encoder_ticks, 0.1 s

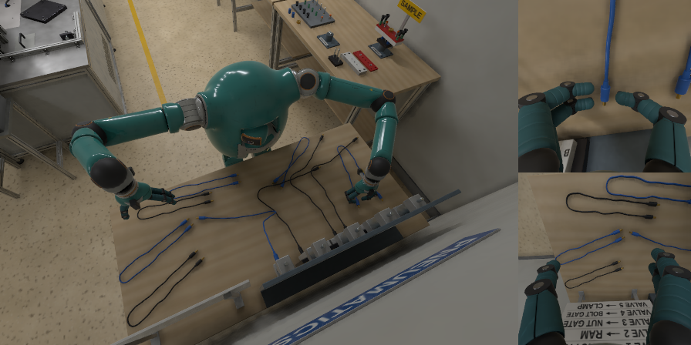R joints -12 100 57 108 110 -113 -64, 315 -464 256, 0 0 -100, 0 100 0, 126, tips 0 -75 146, 12 74 147, -12 74 147. L joints 71 75 -57 102 81 -76 -65, 518 309 16, 16 -5 -99, 31 95 1, 27, tips 0 23 130, 12 -21 130, -12 -21 130. Torso joints 449. Base. Camera 680 -256 974, -42 20 -88, 40 92 2
1908,3180,2697,3280,3295,762,1320,126,0,-75,146,12,74,147,-12,74,147,2859,2897,1395,3204,2968,1181,1313,27,0,23,130,12,-21,130,-12,-21,130,449,0,0,2048

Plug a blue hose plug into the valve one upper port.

1908,3180,2697,3280,3295,761,1320,126,0,-75,146,12,74,147,-12,74,147,2854,2894,1393,3201,2963,1187,1312,27,0,23,129,12,-22,130,-12,-21,130,449,0,0,2048
